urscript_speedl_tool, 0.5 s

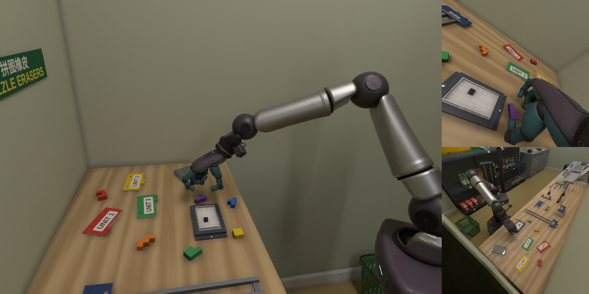R -37 469 716, -3 100 -7, -100 -4 -9, 31, tips 16 16 107, 16 79 107, 6 44 74, -10 41 66, -21 39 60. Base. Camera 512, 2 41 91, 100 -4 0

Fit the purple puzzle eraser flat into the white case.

speedl(in_tool([-0.023, -0.006, 0.001, 0.11, 0.54, -0.45]), a=5)
rq_move(175)
set_thumb([0.000, 0.000, 0.000])
set_index([0.000, 0.000, 0.000])
set_middle([0.000, 0.000, 0.000])
set_ring([0.000, 0.000, 0.000])
set_little([0.000, 0.000, 0.000])
set_base([0.000, 0.000, 0.000])
